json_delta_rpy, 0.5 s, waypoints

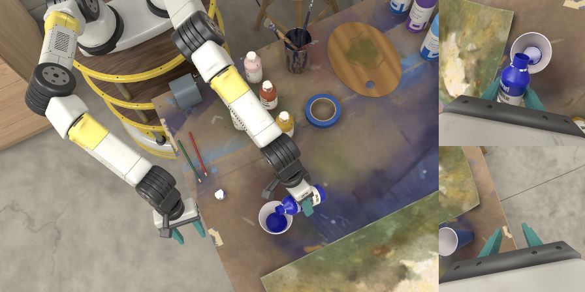R 831 -115 164, 34 1 -94, -14 -99 -7, 52. L 878 200 145, 32 8 -94, -93 -16 -33, 53. Camera 1140 37 1517, -36 2 -93, 40 91 -14

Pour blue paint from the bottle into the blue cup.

{"right": {"position": {"x": 0.2, "y": -0.8, "z": -0.1}}, "left": {"position": {"x": -0.4, "y": 2.5, "z": -4.2}, "rotation": {"roll": 6.6, "pitch": 0.3, "yaw": 0.0}, "grip": 0.44}}
